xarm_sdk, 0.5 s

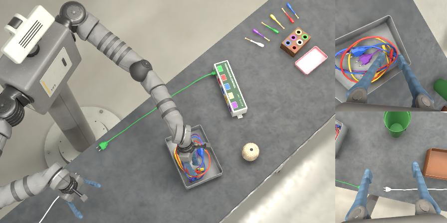R 461 -380 244, 34 0 -94, 0 -100 0, 124. L 759 -22 68, 35 -18 -92, 21 -94 26, 38. Camera 974 -544 2145, -20 32 -93, 88 47 -3
right.set_servo_cartesian([461.2, -380.0, 244.1, -179.8, -19.7, 0.0])
right.set_gripper_position(850)
left.set_servo_cartesian([759.3, -21.7, 68.1, 164.1, -17.0, 17.5])
left.set_gripper_position(263)

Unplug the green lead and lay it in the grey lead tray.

right.set_servo_cartesian([461.1, -379.9, 244.1, -179.9, -19.7, 0.1])
left.set_servo_cartesian([723.3, 66.4, 131.2, 166.5, -14.6, 23.3])
